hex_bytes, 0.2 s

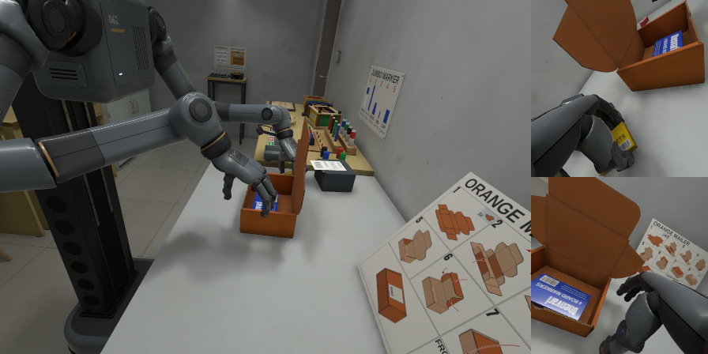R -16 324 498, 3 99 14, 97 0 -24, 79, tips 17 -1 124, 28 94 125, 6 94 125, -17 95 122. L 121 433 845, 0 100 0, -63 0 78, 46, tips 17 -15 124, 26 -78 125, 6 -77 125, -15 -76 121. Base. Camera 1249, 4 47 88, 100 -8 0

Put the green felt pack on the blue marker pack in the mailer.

5937FE7D27F07C69532CE800800800800800800800800800800800800800800800800800800ADC800800800800800800800800800800800800800800800
